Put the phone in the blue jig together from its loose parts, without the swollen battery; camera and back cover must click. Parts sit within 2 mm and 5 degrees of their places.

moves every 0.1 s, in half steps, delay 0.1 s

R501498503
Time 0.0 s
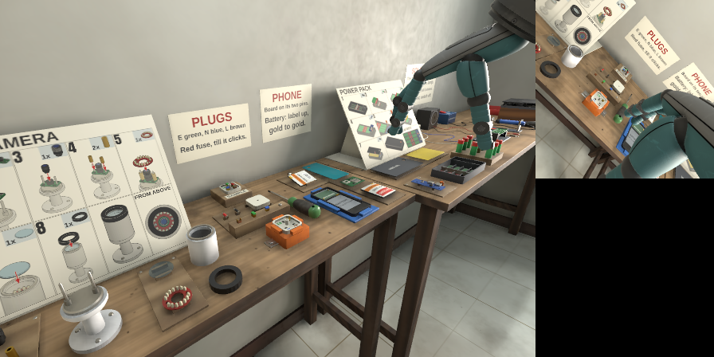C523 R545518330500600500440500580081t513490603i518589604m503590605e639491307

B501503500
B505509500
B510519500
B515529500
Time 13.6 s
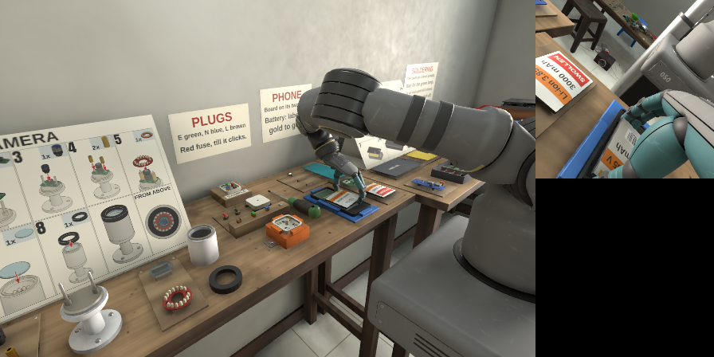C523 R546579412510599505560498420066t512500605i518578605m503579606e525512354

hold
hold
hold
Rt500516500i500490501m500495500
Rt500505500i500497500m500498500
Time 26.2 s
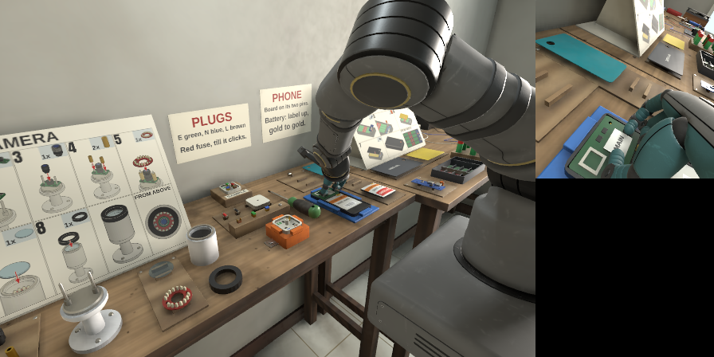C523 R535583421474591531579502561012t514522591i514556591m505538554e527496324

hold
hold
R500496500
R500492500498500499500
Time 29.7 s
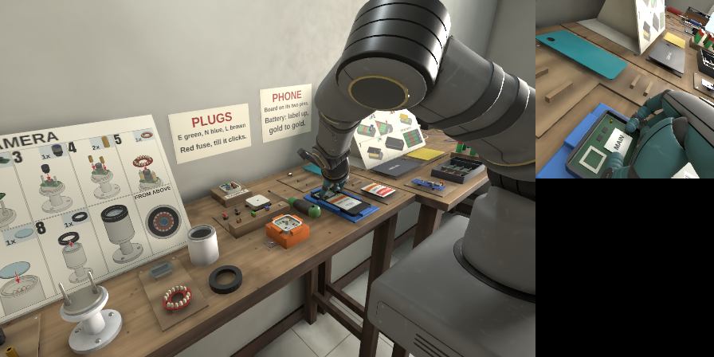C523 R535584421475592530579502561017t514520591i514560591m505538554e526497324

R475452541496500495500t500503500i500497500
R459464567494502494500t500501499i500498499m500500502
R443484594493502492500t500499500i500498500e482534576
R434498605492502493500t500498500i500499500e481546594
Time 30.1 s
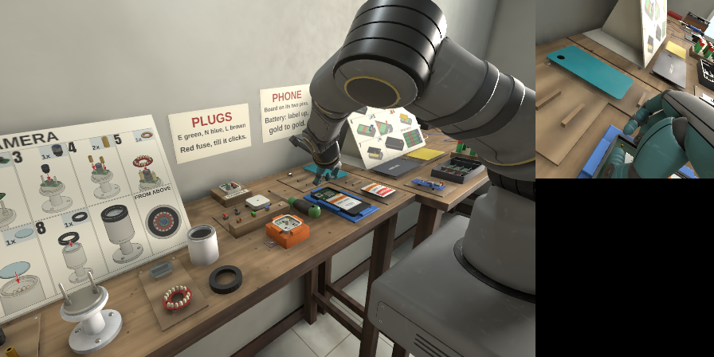C523 R530577428477593528580502560010t514524590i514556591m505537562e526497327

R434506610492500493500t501501499i501496499m500500499
R436508606492500493500t501500500i500499500m500500501
R442508596492500493500t500503499i500497499m500500499
R448508583494500494500t500500501i500501500m500500501
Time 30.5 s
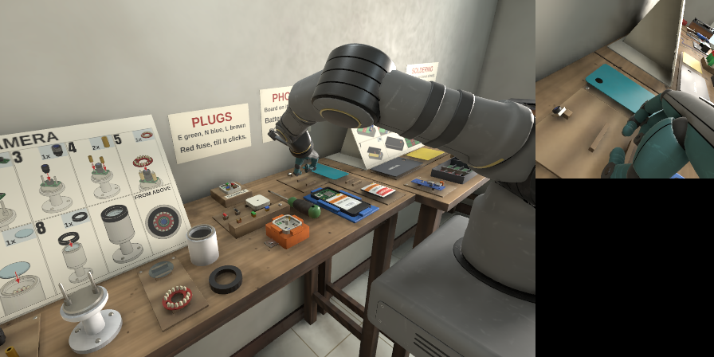C523 R518577447482596523580501559009t515524590i515554591m505536562e524506344

R459506564495500497500
R469504549
R482502529
R492500514500500500500
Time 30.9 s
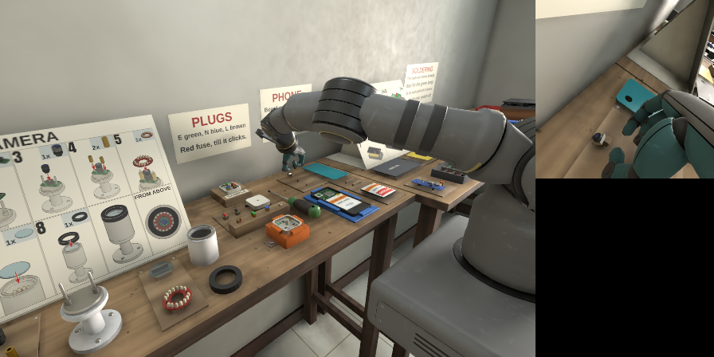C523 R511579458485597520581501559009t515524591i515555591m505536563e526516358

R498500504
hold
hold
R499514511500492500500
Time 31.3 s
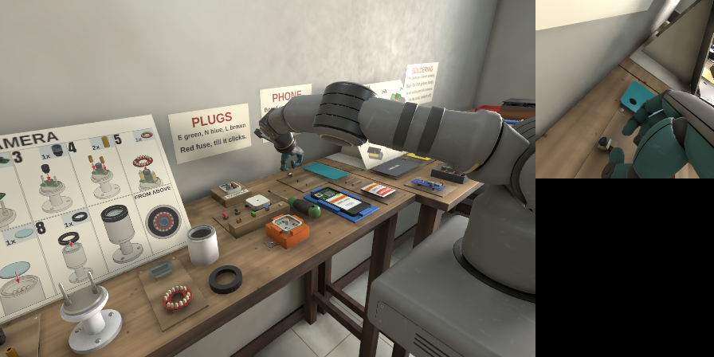C523 R511579459485597520581500559009t515524591i515555591m505536563e526518361

R497528519500484500500
R497538519500484500500
R498532512
R500520504502496501500
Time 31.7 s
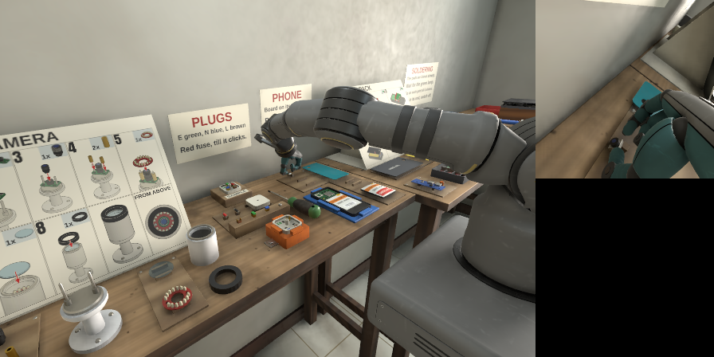C523 R510583462484597519576500565009t515524591i515555591m505536563e527519362

R502510501
hold
Rt500503499i500498500
Rt500505499i500496500
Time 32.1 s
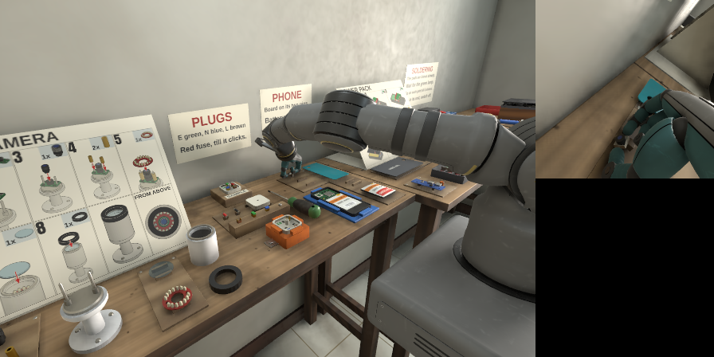C523 R510586462483597519575500566009t515524591i515555591m505536563e527521363

Rt500505500i500496501
Rt500503500i500495500
Ri501495500
Rt500497499i500499499
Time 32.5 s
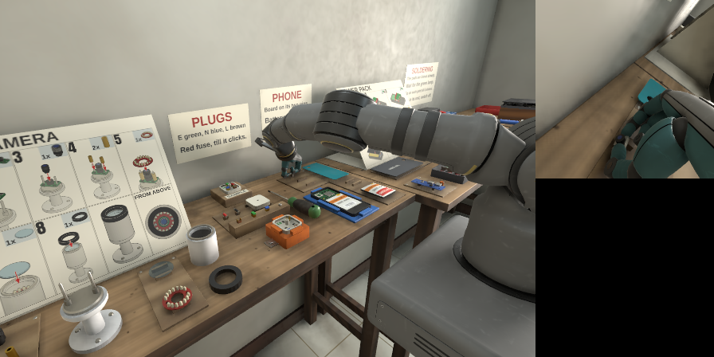C523 R510585462483597519575500566003t515528591i515550592m505536563e527521363

Rt500500498i500498498m500500499
Rt501504497i501496497m500500497
Rt501505498
Rt501505498i501495498m500500497
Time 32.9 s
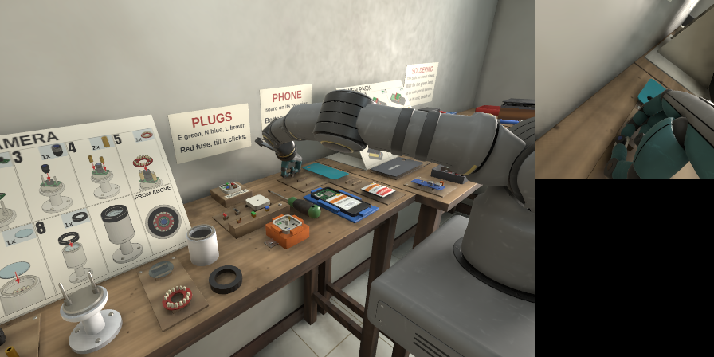C523 R510585462483597519575500566002t515528589i516549591m505536561e527521363

Rm500500497
Rt500505499
Rm500500497
Ri501495498
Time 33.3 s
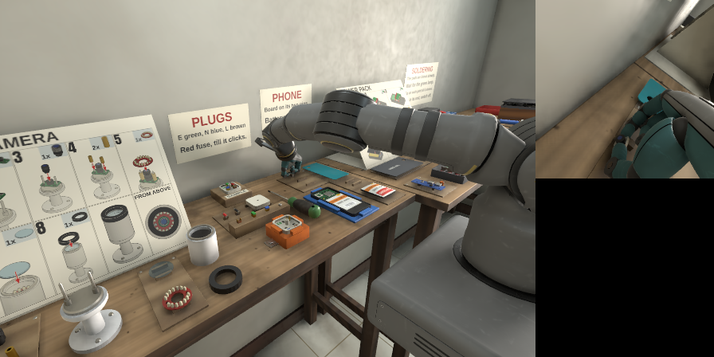C523 R510585462483597519575500566002t515528589i516548591m505537557e527521363

R502496501t501506498m500500497
R500488500503500504500
R501478498508502507500
R500474487517504514500i501494498m500501498
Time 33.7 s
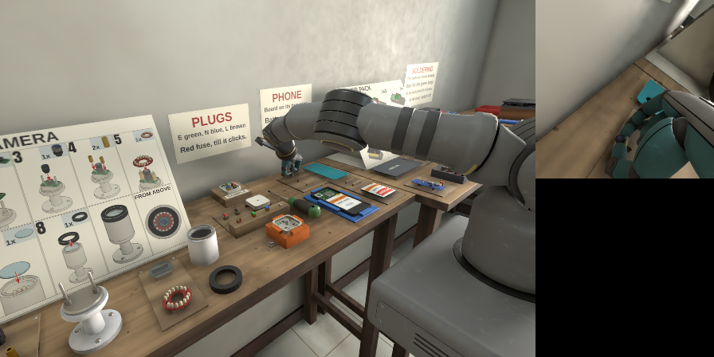C523 R510584462482596520575500566002t515529590i516549591m505537554e527520362

R502480476525506520500
R500488466531506526500
R502498462533508527500
R501508464533508527500
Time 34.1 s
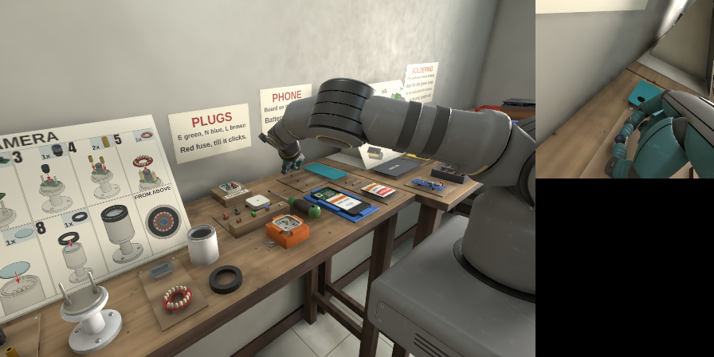C523 R510581458471589535577500563002t515528590i516548592m505538553e523516353

R502518471531508523500
R501524482523506517500
R502524492515504510500
R501518498
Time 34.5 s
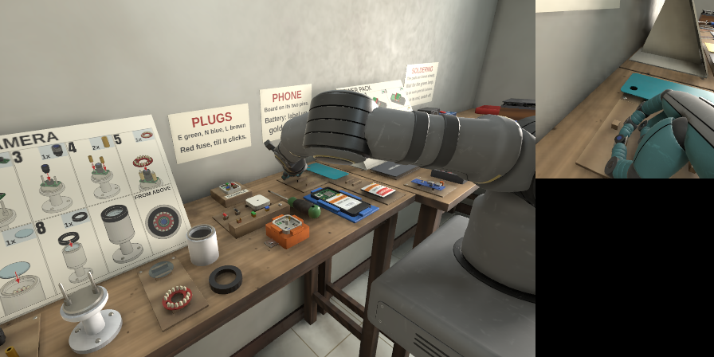C523 R509584454462578551580500560002t515528590i516548592m505538553e519518342

Rt501504498i500495497
Rt500501499i500498499
Rt500499500i500501500
Rt500499500i500502500
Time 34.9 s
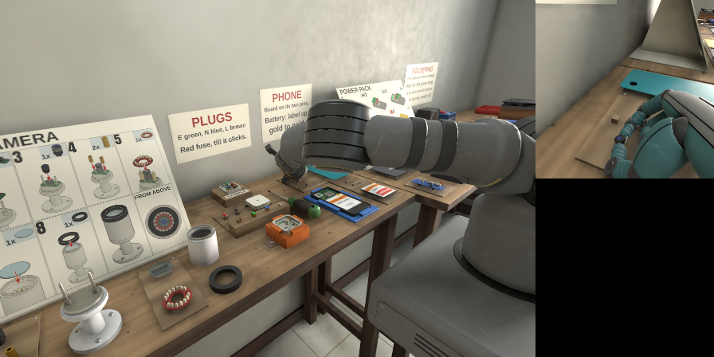C523 R509585454461576552580500559003t515528590i516548592m505538553e519521341

Rt500498500i500502500
Rt500498500i500502500
Rt500497500i500503500
Rt500498500
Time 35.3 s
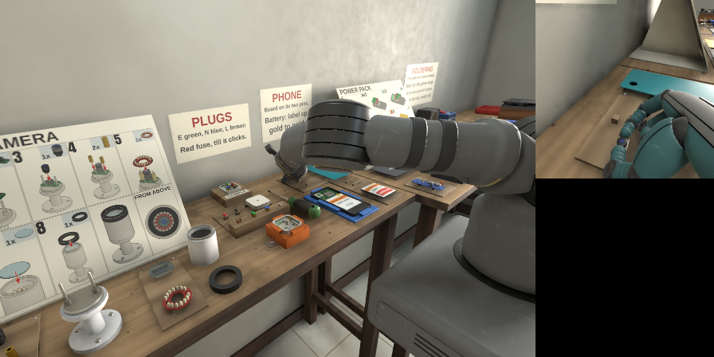C523 R509586454461576552580500559006t515526590i516551592m505538553e519521341

Rt500499500
hold
R502498501
R502488501493500496500
R500480500485500490500
R499474497475500482500i500501500m500500502e512462525
